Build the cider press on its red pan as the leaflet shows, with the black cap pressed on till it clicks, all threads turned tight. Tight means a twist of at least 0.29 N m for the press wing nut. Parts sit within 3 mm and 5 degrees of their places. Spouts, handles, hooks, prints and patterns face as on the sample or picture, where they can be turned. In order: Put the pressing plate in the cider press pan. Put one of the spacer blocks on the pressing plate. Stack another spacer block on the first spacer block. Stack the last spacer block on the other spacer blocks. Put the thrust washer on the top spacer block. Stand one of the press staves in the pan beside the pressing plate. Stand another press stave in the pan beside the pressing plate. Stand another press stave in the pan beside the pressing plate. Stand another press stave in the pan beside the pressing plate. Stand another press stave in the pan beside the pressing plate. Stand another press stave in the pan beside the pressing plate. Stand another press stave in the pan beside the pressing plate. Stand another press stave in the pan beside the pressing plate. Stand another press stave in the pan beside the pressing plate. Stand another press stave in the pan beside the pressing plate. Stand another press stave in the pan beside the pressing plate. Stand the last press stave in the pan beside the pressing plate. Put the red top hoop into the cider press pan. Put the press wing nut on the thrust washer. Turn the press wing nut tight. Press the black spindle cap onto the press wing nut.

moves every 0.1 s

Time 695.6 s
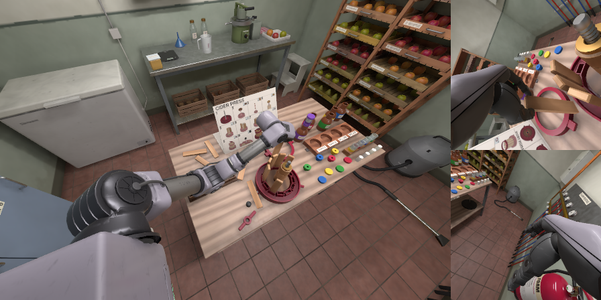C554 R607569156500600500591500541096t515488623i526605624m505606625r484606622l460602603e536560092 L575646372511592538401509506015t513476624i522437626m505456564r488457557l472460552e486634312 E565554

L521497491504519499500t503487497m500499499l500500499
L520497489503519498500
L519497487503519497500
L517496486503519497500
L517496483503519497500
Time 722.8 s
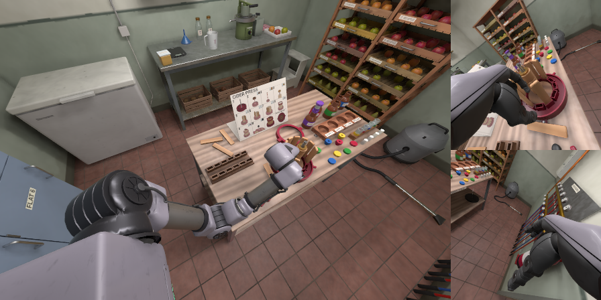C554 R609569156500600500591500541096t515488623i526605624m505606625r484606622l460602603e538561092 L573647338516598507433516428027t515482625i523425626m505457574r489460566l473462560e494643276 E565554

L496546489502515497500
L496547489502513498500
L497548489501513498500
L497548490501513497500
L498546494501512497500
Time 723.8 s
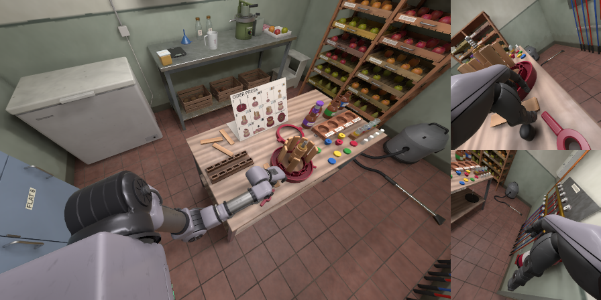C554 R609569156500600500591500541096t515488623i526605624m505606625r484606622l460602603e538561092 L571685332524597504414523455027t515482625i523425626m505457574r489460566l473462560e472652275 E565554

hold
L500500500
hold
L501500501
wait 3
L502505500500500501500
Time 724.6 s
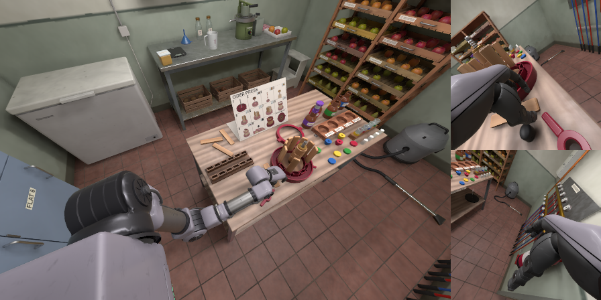C554 R609569156500600500591500541096t515488623i526605624m505606625r484606622l460602603e538561092 L571685332524597504414523455027t515482625i523425626m505457574r489460566l473462560e472652275 E565554

L503510501499500502500
L503511501
L502509501
L501506500
L500502500
hold
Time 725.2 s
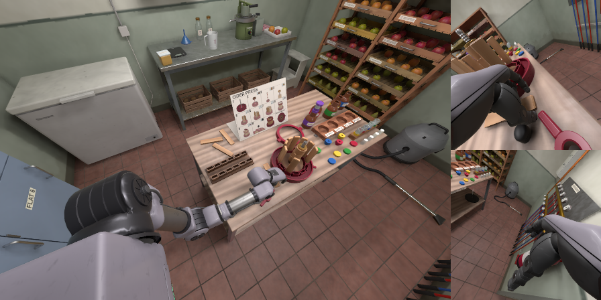C554 R609569156500600500591500541096t515488623i526605624m505606625r484606622l460602603e538561092 L573690332522597503414521454027t515483625i523425626m505457574r489460566l473462560e473652276 E565554

hold
Lt500496500i500504500
L500501500t500495500i500505500
Lt500495500i500505500
L500500500t500495500i500505500
Lt500495500i500505500
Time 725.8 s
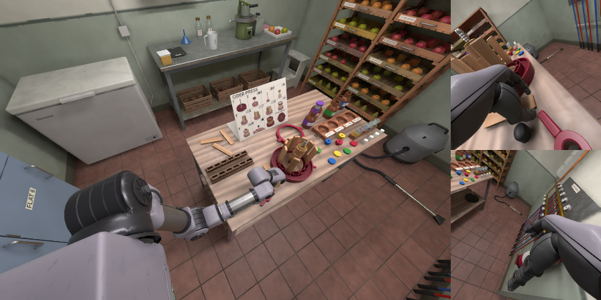C554 R609569156500600500591500541096t515488623i526605624m505606625r484606622l460602603e538561092 L573690332522597503414521454018t515477625i522432626m505457574r489460566l473462560e473652276 E565554

Lt500495500i500506500
Lt500495500i500506500
Lt500496499i500504499m500500499l500500499
Lm500500497r500500498l500500498
L500499500500500501500r500500497l500500497
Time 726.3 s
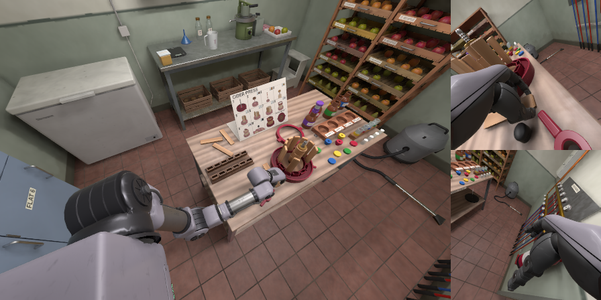C554 R609569156500600500591500541096t515488623i526605624m505606625r484606622l460602603e538561092 L573690332522597503414521454015t515475625i522434626m505457572r489460565l473462558e473652276 E565554

L499489502500500503500m500500497
L499477505499500504500m500500497r500500497l500499498
L499468509498500506500
L498462513497500509500
L497461518497500510500
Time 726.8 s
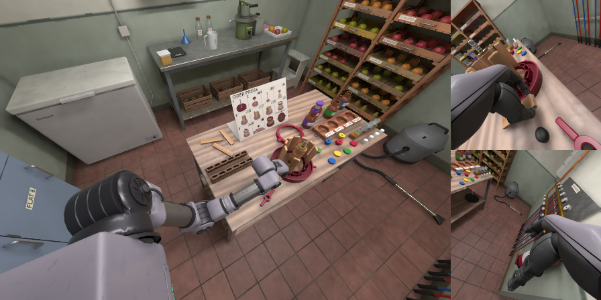C554 R609569156500600500591500541096t515488623i526605624m505606625r484606622l460602603e538561092 L571675337511599500412510454015t515475625i522434626m505457569r489460561l473461556e478650281 E565554

L495463523497500509500
L493467526497501507500
L491467529498501505500
L491469530
L491472528
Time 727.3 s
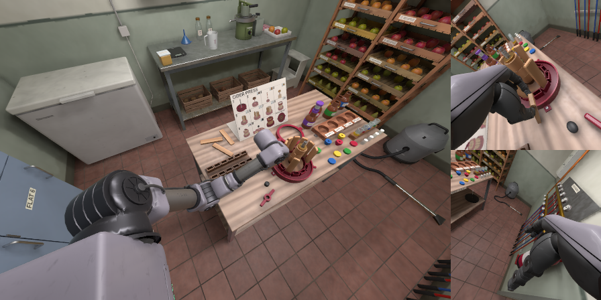C554 R609569156500600500591500541096t515488623i526605624m505606625r484606622l460602603e538561092 L567657351502600497411500454015t515475625i522434626m505457569r489460561l473461556e483643299 E565554

L493477521
L496483511
L499491503
hold
hold
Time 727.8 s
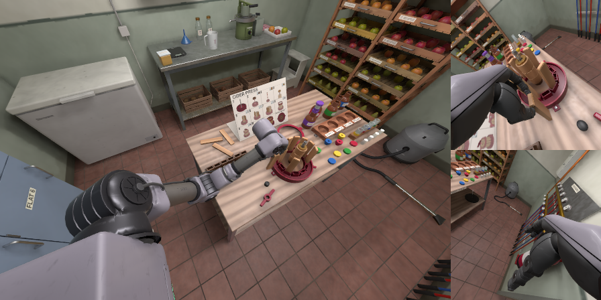C554 R609569156500600500591500541096t515488623i526605624m505606625r484606622l460602603e538561092 L565651355502600497411500454015t515475625i522434626m505457569r489460561l473461556e483640306 E565554

L501500500500496500500t502494499i500506499
L501498499500491499500t502490498i499510497m500500498r500499499l500500498
L502497498499487499500t502488497i499511496m500500497r500499497
L502497497498484499500t502487497i499512496m500500497l500499498
L503496497499482498500m500500497r500499497l500499498
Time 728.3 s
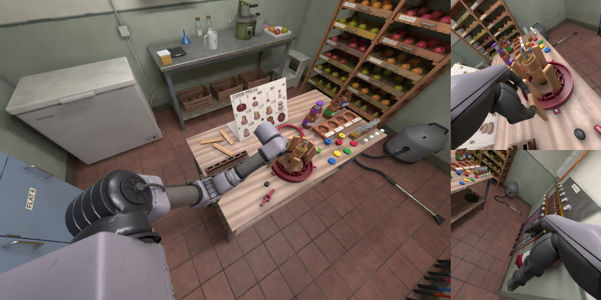C554 R609569156500600500591500541096t515488623i526605624m505606625r484606622l460602603e538561092 L566650355505600496423501436013t515474624i522435625m505457566r488459558l472461554e486641302 E565554

L502496497499482498500l500499498
L502496498499482499500m500499498r500499498l500499498
L502496498499482499500
L503496497499482498500
L503497497498482498500
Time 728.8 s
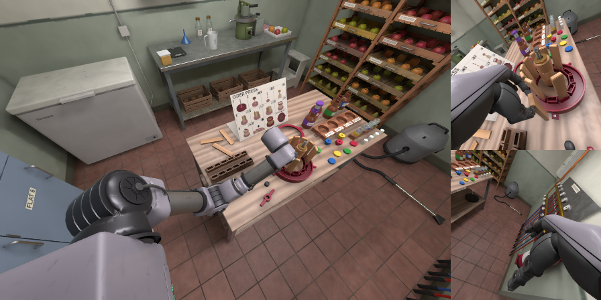C554 R609569156500600500591500541096t515488623i526605624m505606625r484606622l460602603e538561092 L567648353510599496449501414014t515474624i522435625m505456563r488457556l472460551e492641294 E565554

L502497498498481499500
L502497498499482499500
L502496497499483499500
L502496497499482499500
L502497498500482498500
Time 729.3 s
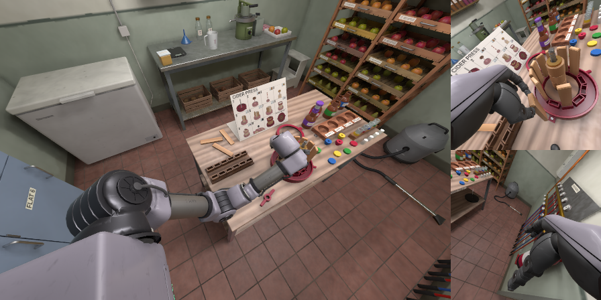C554 R609569156500600500591500541096t515488623i526605624m505606625r484606622l460602603e538561092 L569646352514599497482500402014t515474624i522435625m505456563r488457556l472460551e498638289 E565554

L502497498500483498500
L501497497500482498500
L502496497501482498500
L502497497501482498500
L502497498500482498500
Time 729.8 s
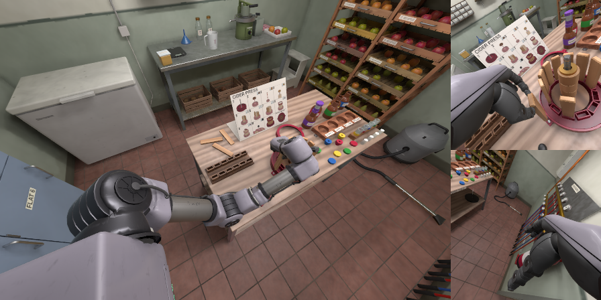C554 R609569156500600500591500541096t515488623i526605624m505606625r484606622l460602603e538561092 L570644351518598503515501401014t515474624i522435625m505456563r488457556l472460551e504636284 E565554

L502497497500482498500
L502497497500482498500
L503497497500482498500
L503496497500483498500
L502497497500485499500
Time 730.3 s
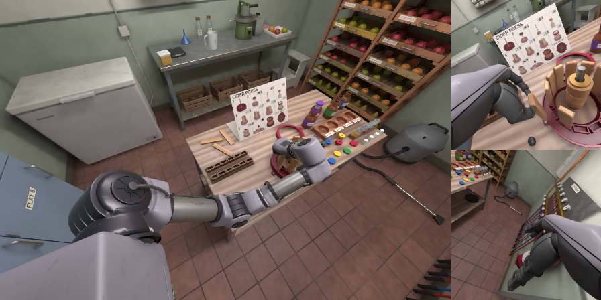C554 R609569156500600500591500541096t515488623i526605624m505606625r484606622l460602603e538561092 L571642349520598510547499412014t515474624i522435625m505456563r488457556l472460551e510631283 E565554

L502499498500486499500
L503501501500488499500
L506502503500491499500
L512503506500495499500
L517503509
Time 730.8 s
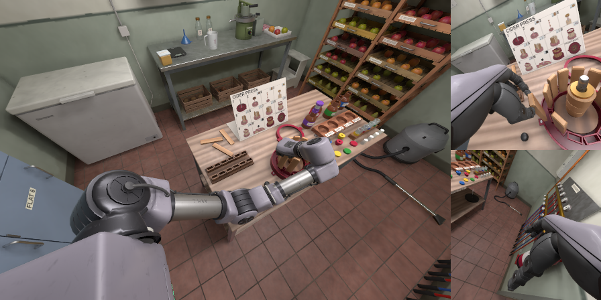C554 R609569156500600500591500541096t515488623i526605624m505606625r484606622l460602603e538561092 L575644351519597513561499421014t515474624i522435625m505456563r488457556l472460551e515626285 E565554

L517503509500500500500
L513503508
L509502505
L505501503
hold
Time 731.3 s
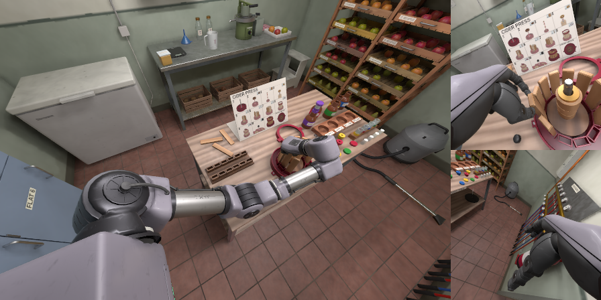C554 R609569156500600500591500541096t515488623i526605624m505606625r484606622l460602603e538561092 L580645354519597513561499421014t515474624i522435625m505456563r488457556l472460551e519620288 E565554

hold
hold
L501500500499500501500
L501500501
L500500501498500502500
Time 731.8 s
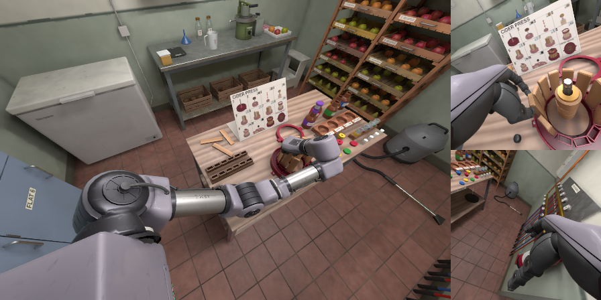C554 R609569156500600500591500541096t515488623i526605624m505606625r484606622l460602603e538561092 L580645354518598512561499421014t515474624i522435625m505456563r488457556l472460551e519619289 E565554

L500500501498500502500
hold
L500500500
hold
hold
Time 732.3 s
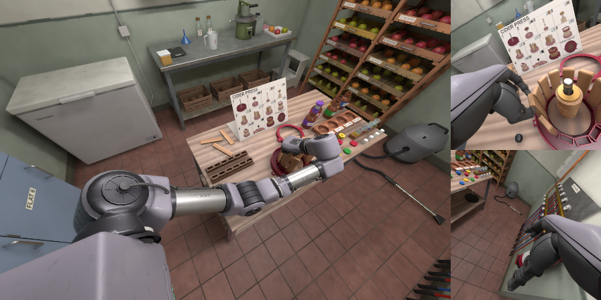C554 R609569156500600500591500541096t515488623i526605624m505606625r484606622l460602603e538561092 L580645354517598511561498421014t515474624i522435625m505456563r488457556l472460551e520618289 E565554

hold
L499501499
hold
L498502499
L499502500
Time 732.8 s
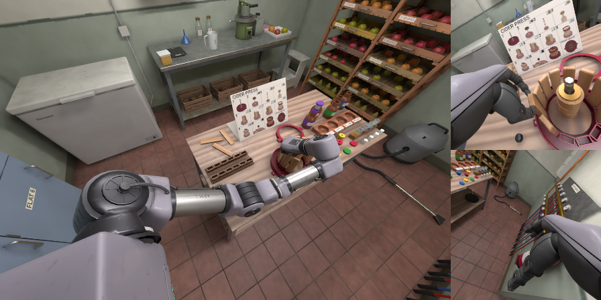C554 R609569156500600500591500541096t515488623i526605624m505606625r484606622l460602603e538561092 L580646354517598511561498421014t515474624i522435625m505456563r488457556l472460551e519619289 E565554

L499503500
L500504500
L500506500500500501500
L501506500
L501505501
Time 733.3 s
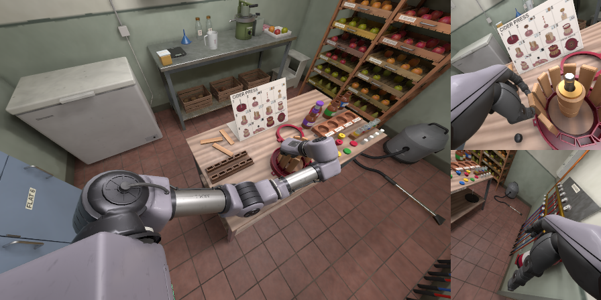C554 R609569156500600500591500541096t515488623i526605624m505606625r484606622l460602603e538561092 L580648354516598511561499421014t515474624i522435625m505456563r488457556l472460551e519619289 E565554

L501505501
L500505500
L500505500
L500506500
L500506500
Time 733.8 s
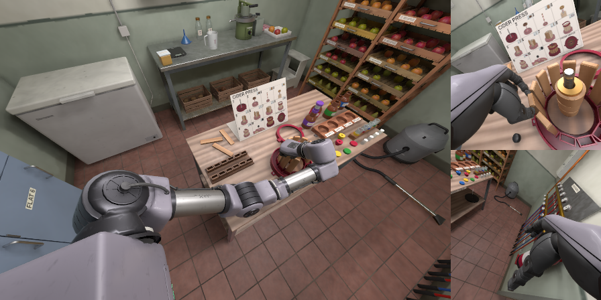C554 R609569156500600500591500541096t515488623i526605624m505606625r484606622l460602603e538561092 L580651354516598511561499421014t515474624i522435625m505456563r488457556l472460551e519620289 E565554

L500505500
L500505500
L500504500500500501500
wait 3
Lt502493499i500506499
Lt500501500i500501500
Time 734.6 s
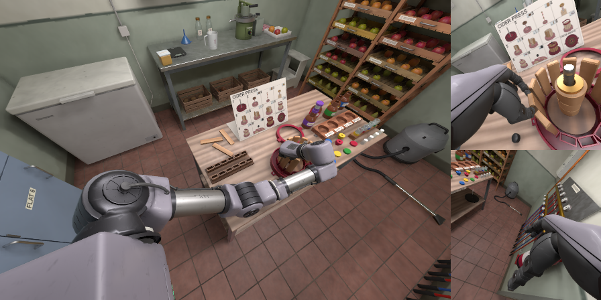C554 R609569156500600500591500541096t515488623i526605624m505606625r484606622l460602603e538561092 L580653354515598511561499421014t515474624i522434625m505456563r488457556l472460551e518620289 E565554

Li500499500
Lt500501500
Li500499500
Lt500501500i500499500
Lt500505500i500495500m500500501
Lt500508500i501492500m500501505r500502505l500502504
Lt500505500m500500506r500503506l501502505
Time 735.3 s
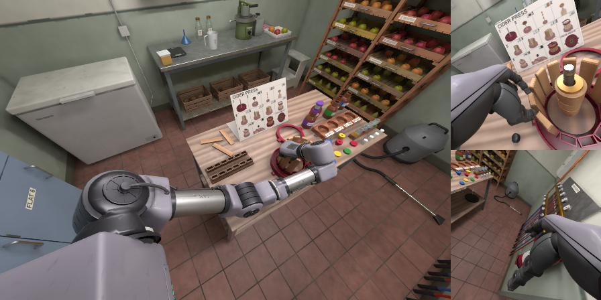C554 R609569156500600500591500541096t515488623i526605624m505606625r484606622l460602603e538561092 L580653354515598511561499421023t515480625i523428626m505456565r488458557l472460552e518620289 E565554

Li500497500m500500506r500502507l501502506
Lm500500506r500500505l500501504
hold
Lr500500502l500500502
Lm500500501l500500501
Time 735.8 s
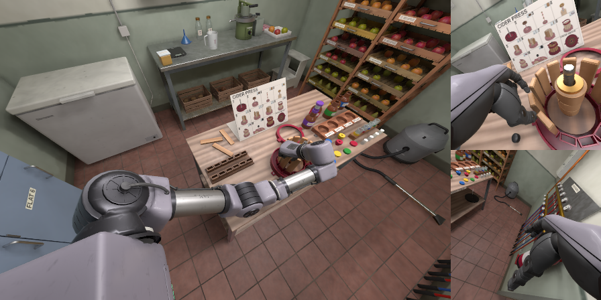C554 R609569156500600500591500541096t515488623i526605624m505606625r484606622l460602603e538561092 L580653354515598511561499421027t515482625i523425626m505456574r489460565l473462559e518620289 E565554

L500494500
L500484500500501501500
L498479503500505503500
L493481507501511506500
L483489514502515509500
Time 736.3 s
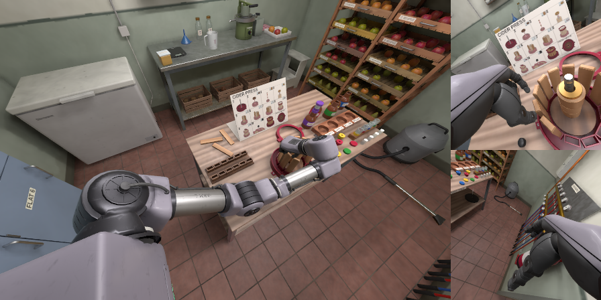C554 R609569156500600500591500541096t515488623i526605624m505606625r484606622l460602603e538561092 L579646356511599510554503416027t515482625i523425626m505456574r489460566l473462559e518620290 E565554

L474501520502516510500
L468511525502516509500
L468516525501516509500
L468518525501516509500
L468518525502516509500
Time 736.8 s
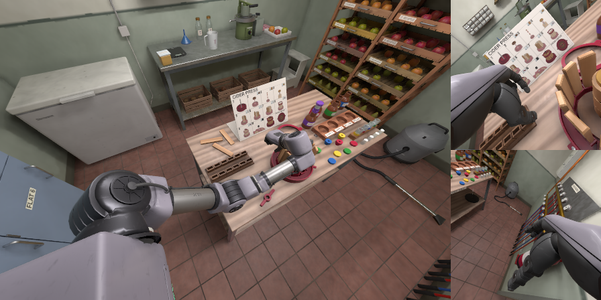C554 R609569156500600500591500541096t515488623i526605624m505606625r484606622l460602603e538561092 L562651368497599512525512404027t515482625i523425626m505456574r489460566l473462559e505631295 E565554

L466519525502516509500
L466519526502516509500
L468518525502516509500
L470517523502517508500
L471516522501517506500
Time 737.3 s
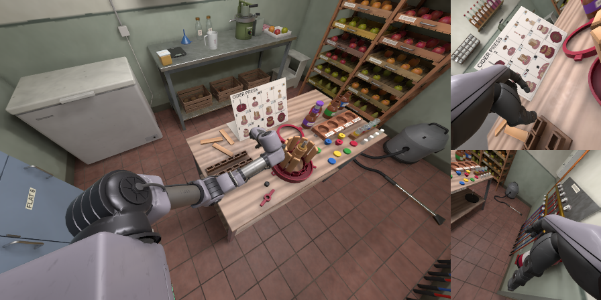C554 R609569156500600500591500541096t515488623i526605624m505606625r484606622l460602603e538561092 L544661382485597518491517402027t515482625i523425626m505456574r489460566l473462559e485640303 E565554

L471516522501517506500
L471516522501518506500
L471516521501518506500
L470516522501517506500
L470516523500517506500
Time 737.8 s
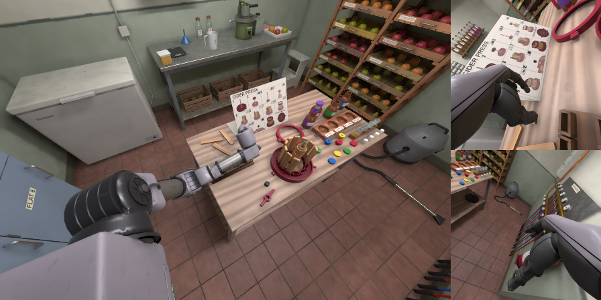C554 R609569156500600500591500541096t515488623i526605624m505606625r484606622l460602603e538561092 L528669394481595525458515411027t515482625i523425626m505456574r489460566l473462559e462642313 E565554

L470518522500517506500
L472521521501517506500
L477523516501517506500
L484524511501517505500
L491521506501514504500
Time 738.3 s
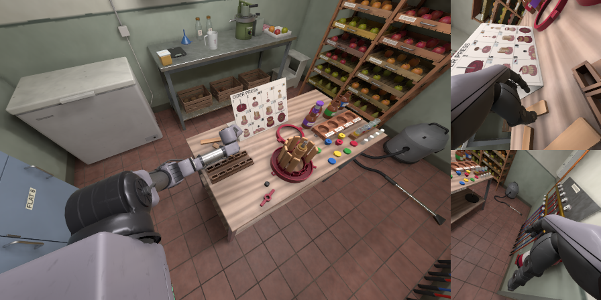C554 R609569156500600500591500541096t515488623i526605624m505606625r484606622l460602603e538561092 L515681404479592533430510429027t515482625i523425626m505456574r489460566l473462559e445638320 E565554

L496518503500509503500
L500511501500504501500
hold
hold
L500500500
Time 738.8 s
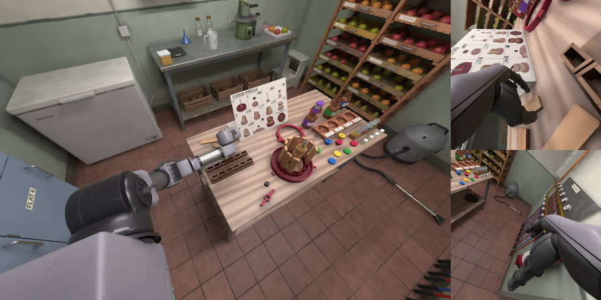C554 R609569156500600500591500541096t515488623i526605624m505606625r484606622l460602603e538561092 L514686405480591535424508435027t515482625i523425626m505456574r489460566l473462559e444638319 E565554

hold
L499503500
L499508499
L500512499
L501511500
L500507501
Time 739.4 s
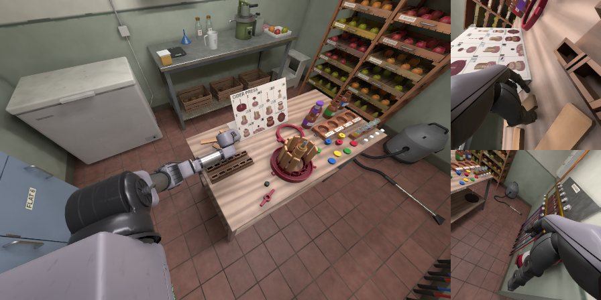C554 R609569156500600500591500541096t515488623i526605624m505606625r484606622l460602603e538561092 L513690405479591535424508435027t515482625i523425626m505456574r489460566l473462559e445639318 E565554

hold
hold
Lt501498500i500502500
Lt501495500i500505500
hold
L500501500500500500500t501495500i500505500
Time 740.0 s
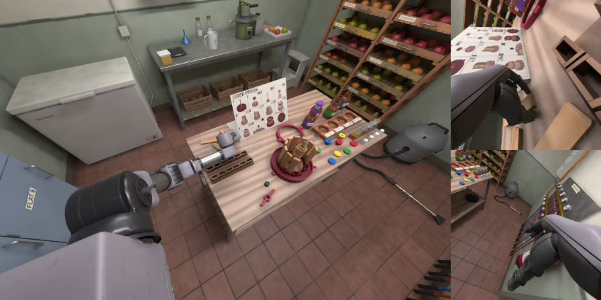C554 R609569156500600500591500541096t515488623i526605624m505606625r484606622l460602603e538561092 L513691405479591535424508435022t514480625i523430626m505456574r489460566l473462559e446640318 E565554

Lt501495500i500505500
Lt500495500i499505500
Lt500495500i499505500
Lt501494500i500505500
Lt501496499i500503499
Lt501495499i500504499m500500498r500500498l500500498
Lm500500497r500500497
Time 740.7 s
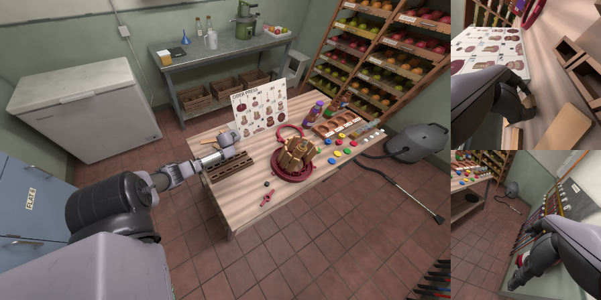C554 R609569156500600500591500541096t515488623i526605624m505606625r484606622l460602603e538561092 L513691405479591535424508435015t514476625i522435626m505456574r489460565l473462559e446640318 E565554

Lt501496499i500504499m500500497l500500497
Lm500500497r500499498
hold
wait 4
L500499500
L499489501
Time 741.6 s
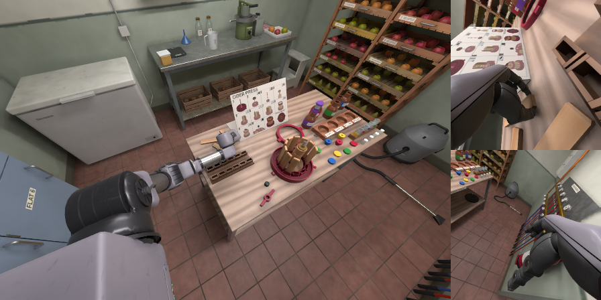C554 R609569156500600500591500541096t515488623i526605624m505606625r484606622l460602603e538561092 L513690405479591535424507435015t514476624i522435626m505456569r489459562l473462556e446640318 E565554

L498476503
L496465507
L495459508
L494457510
L494456511
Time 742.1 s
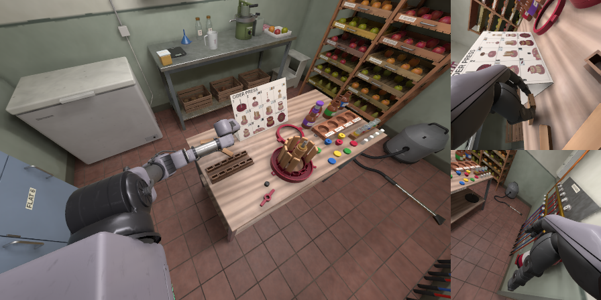C554 R609569156500600500591500541096t515488623i526605624m505606625r484606622l460602603e538561092 L511670409479591535424508435015t514476624i522435626m505456569r489459562l473462556e438632326 E565554

L494457510
L495458508
L496466506
L498478503
L499489501
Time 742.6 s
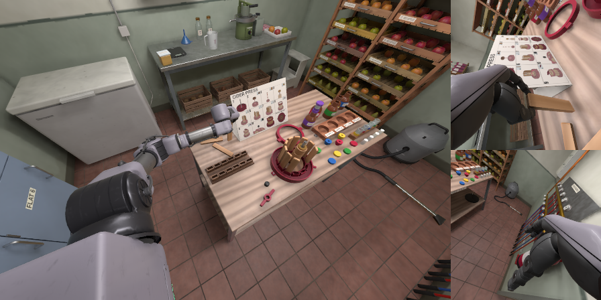C554 R609569156500600500591500541096t515488623i526605624m505606625r484606622l460602603e538561092 L509653412479591535424508435015t514476624i522435626m505456569r489459562l473462556e432620336 E565554

hold
hold
hold
L506497493500502500500i500505498m500500499r500500499l500499499
L513493483499505500500t501495499r500500498
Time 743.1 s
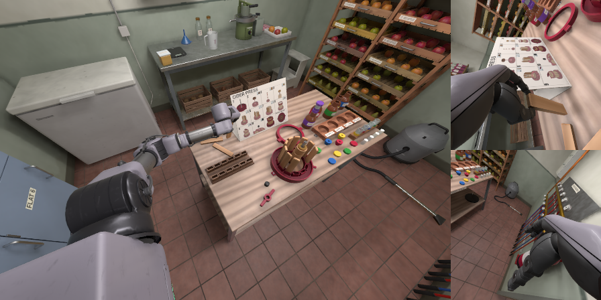C554 R609569156500600500591500541096t515488623i526605624m505606625r484606622l460602603e538561092 L511651410480591535423507437015t514476624i522435625m505456569r489459562l473462555e432619336 E565554

L522490472499505500500m500500499l500499499
L529490465499505499500m500500499
L534490461499505499500l500500499
L534490460499504500500
L534490461499504500500
